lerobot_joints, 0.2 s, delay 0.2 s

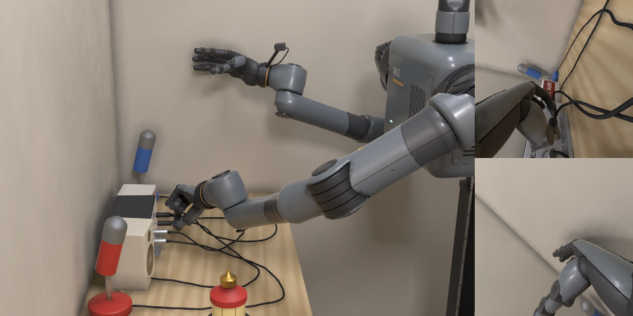R joints -24 32 14 135 -29 -32 144, 494 -430 392, 97 24 3, 23 -96 16, 96, tips 17 -13 122, 29 106 124, 6 107 125, -18 107 121. L joints 60 10 -88 61 -9 -15 42, 604 -228 45, 62 -15 -77, -7 97 -24, 0, tips 17 -36 108, 24 -53 109, 6 -45 63, -14 -43 57. Torso joints 683. Camera 693 1315 735, -15 -93 -32, -99 16 0
{"right_j1.pos": -23.7, "right_j2.pos": 31.6, "right_j3.pos": 14.3, "right_j4.pos": 134.7, "right_j5.pos": -29.4, "right_j6.pos": -32.5, "right_j7.pos": 144.1, "right_grip.pos": 100, "right_thumb_x.pos": 16.8, "right_thumb_y.pos": -12.7, "right_thumb_z.pos": 121.9, "right_index_x.pos": 29.1, "right_index_y.pos": 105.9, "right_index_z.pos": 123.5, "right_middle_x.pos": 5.6, "right_middle_y.pos": 107.0, "right_middle_z.pos": 124.6, "right_ring_x.pos": -18.0, "right_ring_y.pos": 106.8, "right_ring_z.pos": 121.1, "left_j1.pos": 60.0, "left_j2.pos": 9.6, "left_j3.pos": -88.5, "left_j4.pos": 61.2, "left_j5.pos": -9.4, "left_j6.pos": -14.9, "left_j7.pos": 42.0, "left_grip.pos": 0, "left_thumb_x.pos": 16.6, "left_thumb_y.pos": -36.0, "left_thumb_z.pos": 108.0, "left_index_x.pos": 24.4, "left_index_y.pos": -53.0, "left_index_z.pos": 109.4, "left_middle_x.pos": 5.6, "left_middle_y.pos": -45.2, "left_middle_z.pos": 63.0, "left_ring_x.pos": -13.6, "left_ring_y.pos": -43.0, "left_ring_z.pos": 56.6, "t1.pos": 682.6}

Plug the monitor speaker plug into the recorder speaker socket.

{"right_j1.pos": -23.3, "right_j2.pos": 31.7, "right_j3.pos": 14.1, "right_j4.pos": 134.2, "right_j5.pos": -29.3, "right_j6.pos": -32.5, "right_j7.pos": 144.1, "right_grip.pos": 100, "right_thumb_x.pos": 16.8, "right_thumb_y.pos": -12.7, "right_thumb_z.pos": 121.9, "right_index_x.pos": 29.1, "right_index_y.pos": 105.9, "right_index_z.pos": 123.5, "right_middle_x.pos": 5.6, "right_middle_y.pos": 107.0, "right_middle_z.pos": 124.6, "right_ring_x.pos": -18.0, "right_ring_y.pos": 106.8, "right_ring_z.pos": 121.1, "left_j1.pos": 60.5, "left_j2.pos": 7.6, "left_j3.pos": -88.0, "left_j4.pos": 56.1, "left_j5.pos": -8.6, "left_j6.pos": -11.9, "left_j7.pos": 41.4, "left_grip.pos": 0, "left_thumb_x.pos": 18.1, "left_thumb_y.pos": -46.2, "left_thumb_z.pos": 103.5, "left_index_x.pos": 23.5, "left_index_y.pos": -43.5, "left_index_z.pos": 103.9, "left_middle_x.pos": 5.6, "left_middle_y.pos": -44.7, "left_middle_z.pos": 63.3, "left_ring_x.pos": -13.5, "left_ring_y.pos": -43.1, "left_ring_z.pos": 56.5, "t1.pos": 682.6}
